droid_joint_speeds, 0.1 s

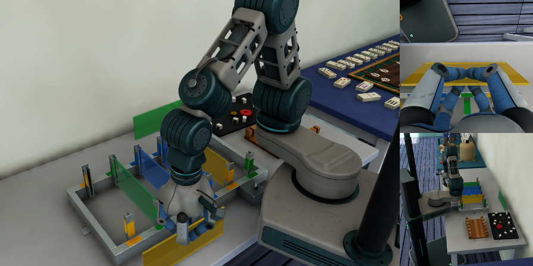R joints 23 -101 20 117 0 43 55, 283 275 86, 0 0 -100, 92 39 0, 5, tips 0 -12 156, 12 0 157, 0 13 156, -13 0 156. Torso joints 585. Base. Camera 1 741 692, 40 -74 -54, -87 -49 2

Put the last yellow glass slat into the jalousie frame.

[-0.05, 0.07, -0.43, -0.15, 0.00, 0.58, 0.08, 1.00, 0.000, 0.000, 0.000, 0.007, 0.000, 0.010, 0.000, -0.001, 0.012, 0.000, 0.000, 0.000, 0.000, 0.000, 0.000, 0.00]
